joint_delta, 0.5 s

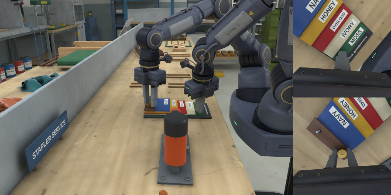R joints -47 63 -15 57 -3 73 169, 500 141 51, 1 0 -100, -78 63 -1, 24. L joints -9 11 -1 129 -8 40 -41, 326 139 27, 1 -26 -97, -82 -56 14, 0. Torso joints 442. Base. Camera 415 1030 388, 10 -94 -34, -99 -10 -2

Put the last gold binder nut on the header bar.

R499497501492502515500518 L503509499503500489497501 B500500500
